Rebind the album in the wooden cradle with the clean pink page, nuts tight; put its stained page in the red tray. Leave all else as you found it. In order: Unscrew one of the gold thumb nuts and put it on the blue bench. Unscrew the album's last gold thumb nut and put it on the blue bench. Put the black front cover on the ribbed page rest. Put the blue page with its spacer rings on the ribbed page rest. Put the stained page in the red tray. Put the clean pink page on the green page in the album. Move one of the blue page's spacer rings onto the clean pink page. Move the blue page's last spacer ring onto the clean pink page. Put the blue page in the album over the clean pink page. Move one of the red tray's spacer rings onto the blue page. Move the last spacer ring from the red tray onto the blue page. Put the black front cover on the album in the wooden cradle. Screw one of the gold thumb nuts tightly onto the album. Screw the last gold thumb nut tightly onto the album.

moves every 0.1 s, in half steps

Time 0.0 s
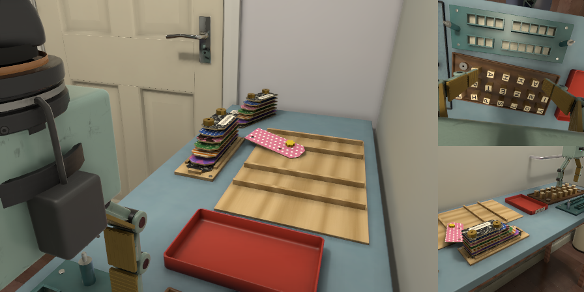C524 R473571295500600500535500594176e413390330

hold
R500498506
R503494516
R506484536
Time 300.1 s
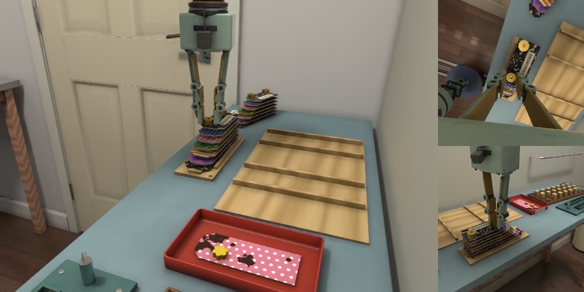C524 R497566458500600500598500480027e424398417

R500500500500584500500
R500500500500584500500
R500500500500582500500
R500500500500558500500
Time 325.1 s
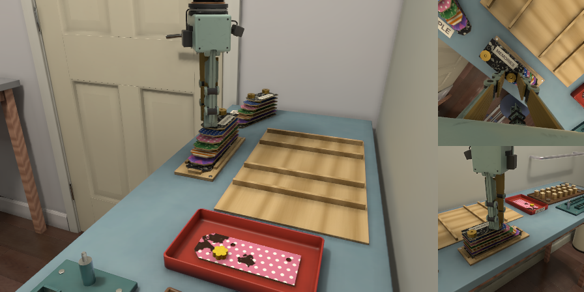C524 R497566458500600500523500403038e424398417

R500500500
R500500500500500500479
hold
R500500500
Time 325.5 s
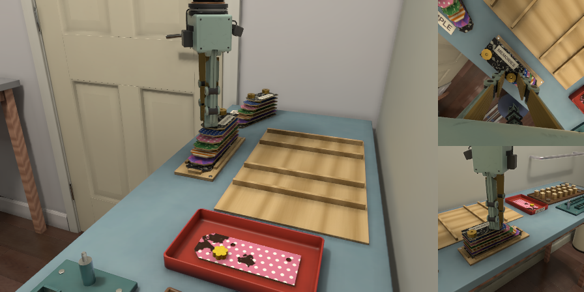C524 R497566458500600500528500404036e424398417

hold
hold
hold
R500500500500502500500
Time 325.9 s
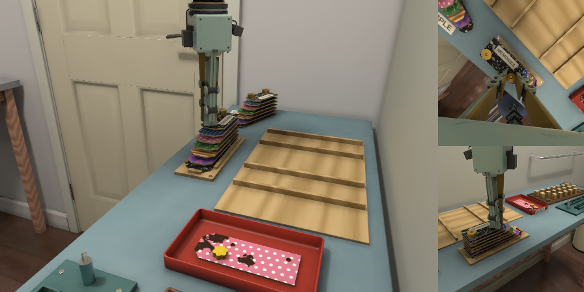C524 R497566458500600500527500404026e424398417

R500500500500528500500
R500500500500560500500
R500500500500580500500
R500500500500584500500
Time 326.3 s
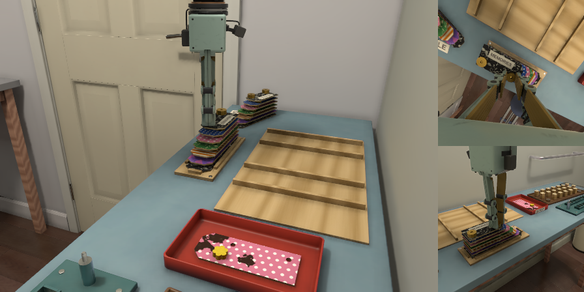C524 R497566458500600500500500400026e424398417

R500500500500584500500
R500500500500584500500
R500500500500584500500
R500500500500584500500
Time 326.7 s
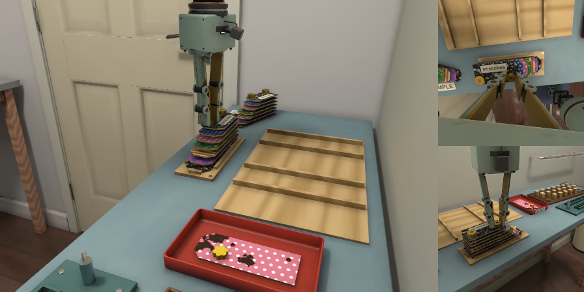C524 R497566458500600500437500422026e424398418

R500500500500584500500
R500500500500586500500
R500500500500586500500
R500500500500584500500
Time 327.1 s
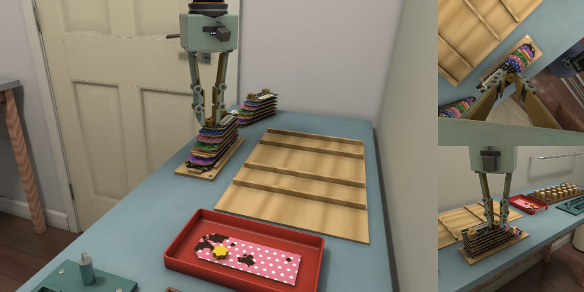C524 R497566458500600500404500472026e424398418

R500500500500584500500
R500500500500584500500
R500500500500584500500
R500500500500584500500
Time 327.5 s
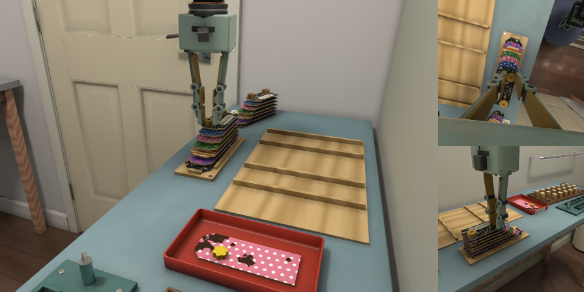C524 R497566458500600500405500532026e424398418

R500500500500586500500
R500500500500586500500
R500500500500584500500
R500500500500584500500
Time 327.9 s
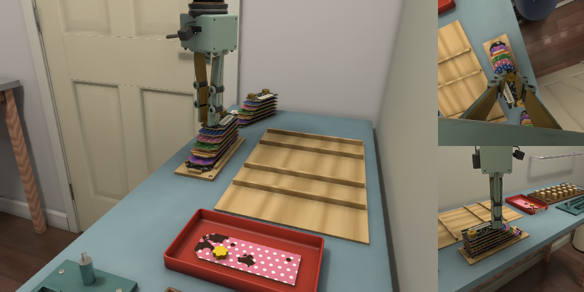C524 R497566458500600500440500580026e424398418

R500500500500584500500
R500500500500586500500
R500500500500586500500
R500500500500586500500
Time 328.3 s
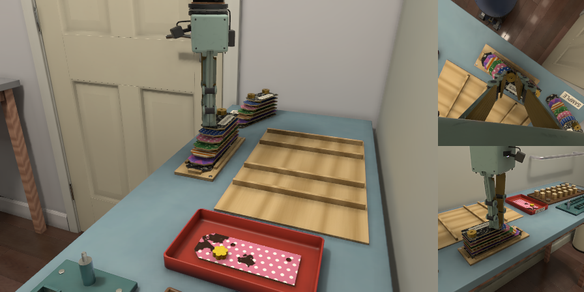C524 R497566458500600500497500600026e424398418

R500500500500584500500
R500500500500584500500
R500500500500584500500
R500500500500586500500
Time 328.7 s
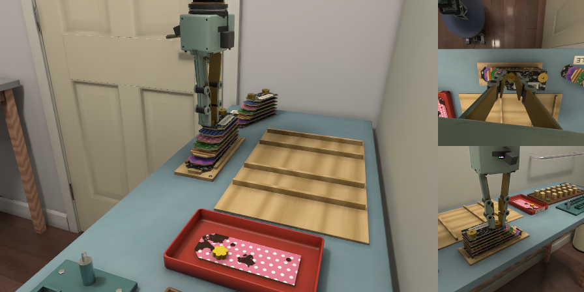C524 R497566458500600500554500584026e424398418

R500500500500586500500
R500500500500586500500
R500500500500586500500
R500500500500584500500
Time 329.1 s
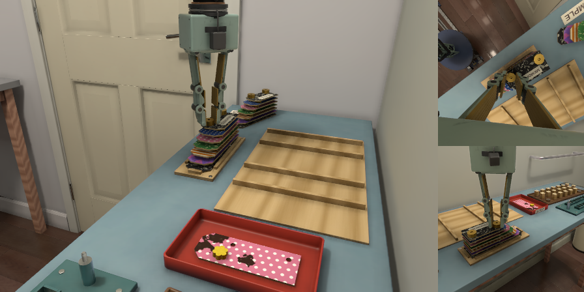C524 R497566458500600500592500538026e424398418

R500500500500584500500
R500500500500586500500
R500502500500592500500
R500502500500592500500
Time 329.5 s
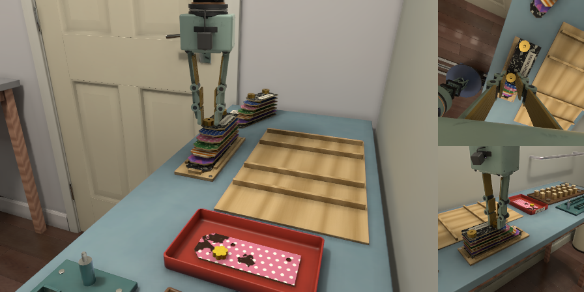C524 R497566458500600500598500481028e424398418

R500500500500590500500
R500500500500590500500
R500500500500570500500
R500500500500540500500
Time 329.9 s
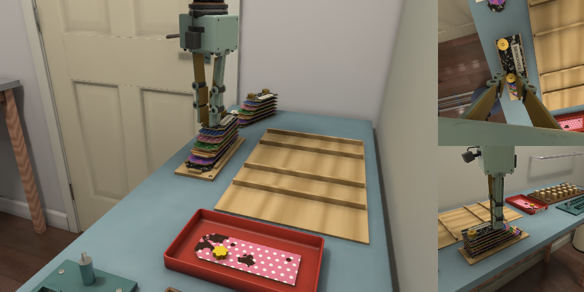C524 R497567458500600500572500430028e424398418

R500500500500516500500
hold
hold
R500500500500504500510
hold
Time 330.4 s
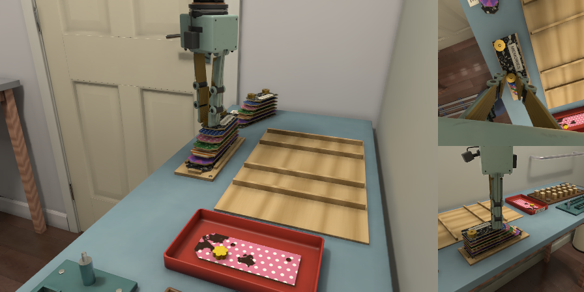C524 R497567458500600500568500427027e424398418

hold
hold
R500500500500486500500
R500500500500454500500
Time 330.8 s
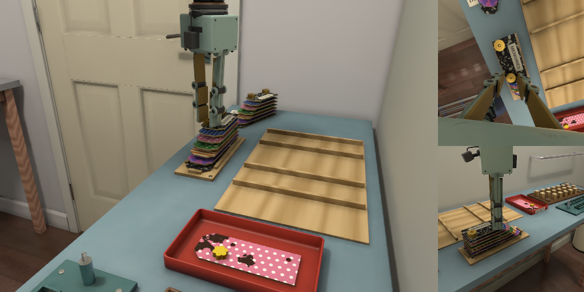C524 R497567458500600500569500428038e424398418

R500500500500428500500
R500500500500416500500
R500500500500416500500
R500500500500416500500
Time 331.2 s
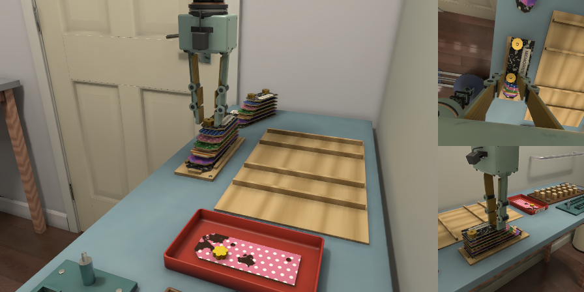C524 R497567458500600500595500468038e424398418

R500500500500416500500
R500500500500416500500
R500500500500416500500
R500500500500416500500
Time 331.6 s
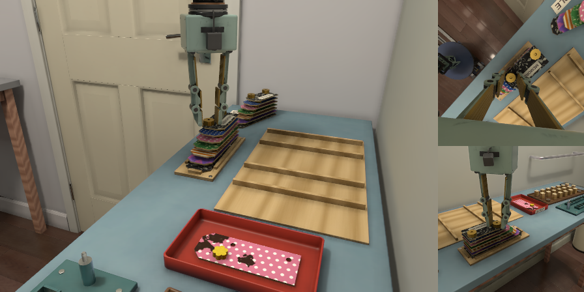C524 R497567458500600500596500528038e424398418

R500500500500416500500
R500500500500416500500
R500500500500416500500
R500500500500416500500
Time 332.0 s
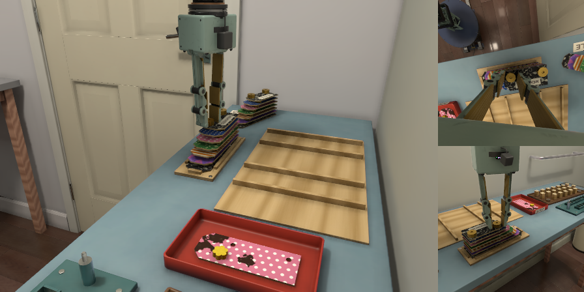C524 R497567458500600500557500582038e424398418

R500500500500414500500
R500500500500416500500
R500500500500416500500
R500500500500416500500
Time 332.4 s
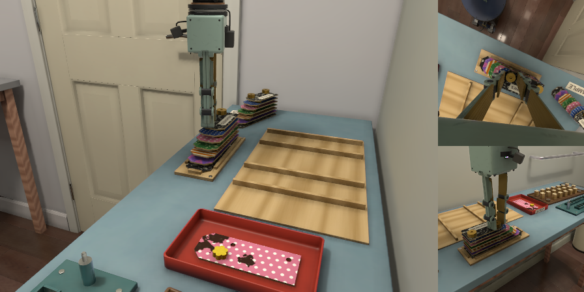C524 R497567458500600500507500600038e424398417

R500500500500416500500
R500500500498416501500
R500500500498416501500
R500500500500416500500
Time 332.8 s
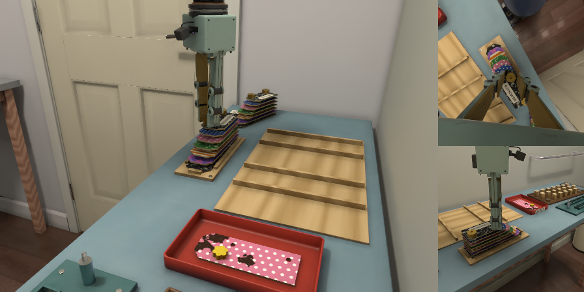C524 R497567458500600500443500582038e424398418

R499500498500416500500
R499500498500416500500
R500500500500416500500
R500500500500416500500
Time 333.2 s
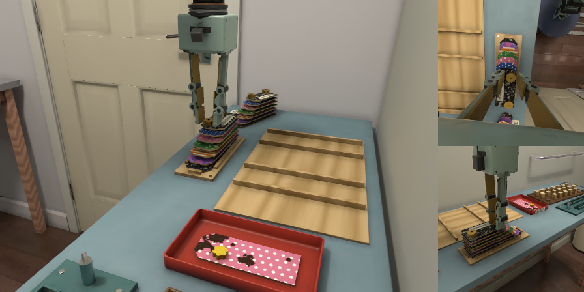C524 R497567458500600500406500534038e424398418

R500500500500416500500
R501500502500416500500
R500500500500416500500
R500500500500416500500
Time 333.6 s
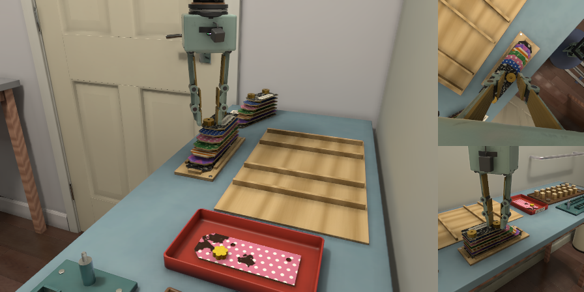C524 R497567458500600500402500482038e424398418

R500500500500416500500
R500500500500416500500
R500500500500416500500
R500500500500416500500
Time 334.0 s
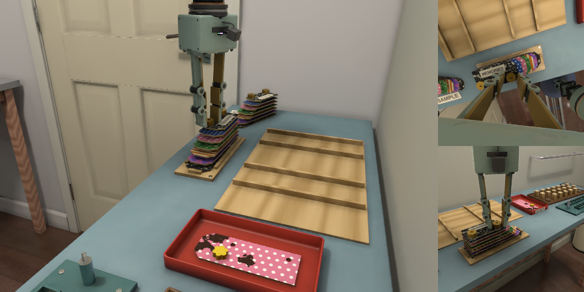C524 R497567458500600500429500429038e424398418

R500500500500416500500
R500500500500416500500
R500500500500416500500
R500500500500416500500
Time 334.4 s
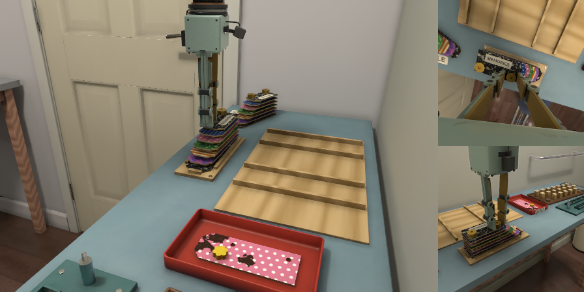C524 R497567458500600500490500401038e424398418

R500500500500422500500
R500500500500450500500
R500500500500480500500
hold
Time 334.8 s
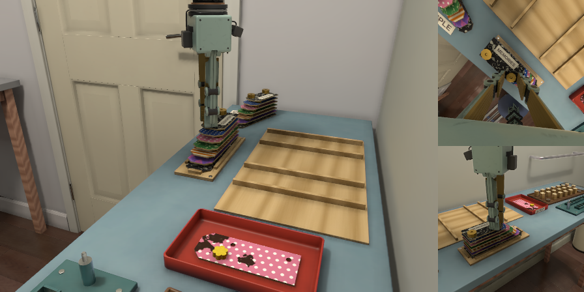C524 R497567458500600500528500404038e424398418

R500500500500500500479
hold
hold
hold
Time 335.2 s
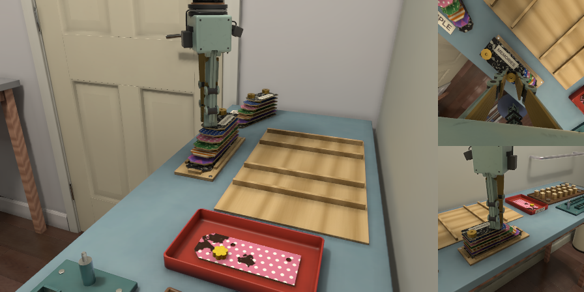C524 R497567458500600500528500404027e424398418

hold
hold
R500500500500506500500
R500500500500534500500
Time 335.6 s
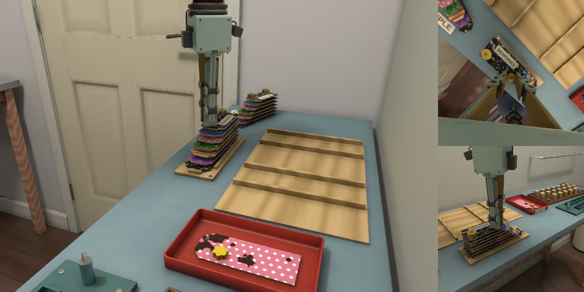C524 R497567458500600500527500404026e424398418

R500500500500566500500
R500500500500564500500
R500500500500536500500
hold
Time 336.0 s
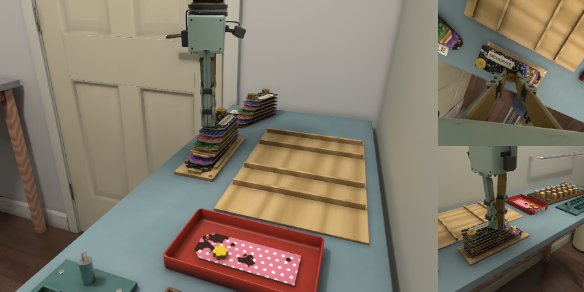C524 R497567458500600500495500400027e424398418

hold
R500500500500506500510
hold
hold
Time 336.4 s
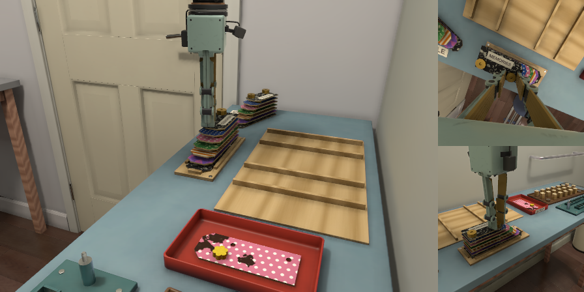C524 R497567458500600500494500400038e424398418

hold
hold
hold
R500488500
R502476499
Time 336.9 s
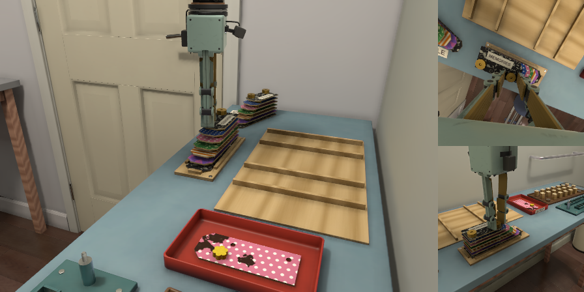C524 R497567458500600500492500400038e424398418

R504456499
R512442498
R526432495
R540434494
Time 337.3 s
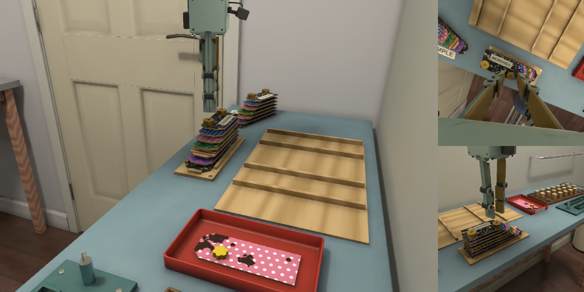C524 R498557457501600500492500400038e419394414

R545446495
R540456494
R528470496
R518482498
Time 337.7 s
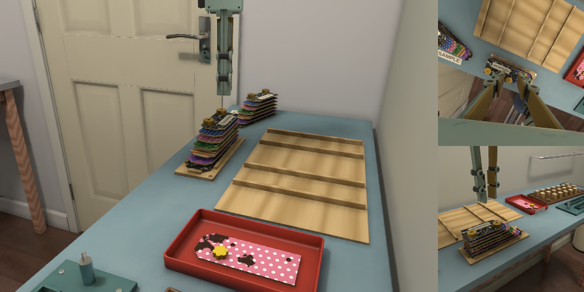C524 R507545456500600500492500400038e420394412

R508494499
hold
hold
hold
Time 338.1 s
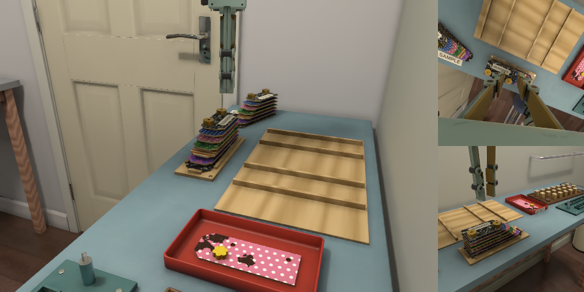C524 R508544456500600500492500400038e421394412

hold
hold
hold
hold
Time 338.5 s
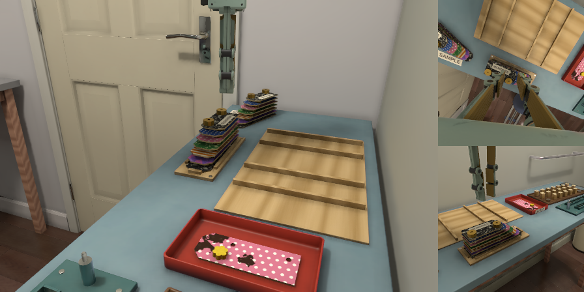C524 R508544456500600500492500400038e420394412

hold
hold
hold
hold
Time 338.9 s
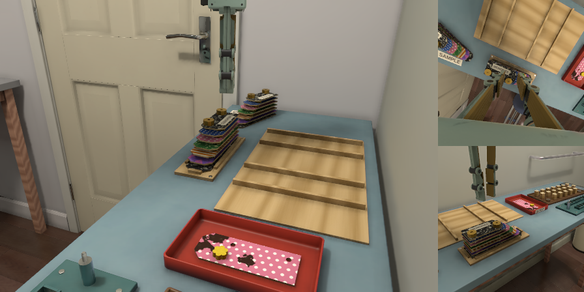C524 R508544456500600500492500400038e420394412

done
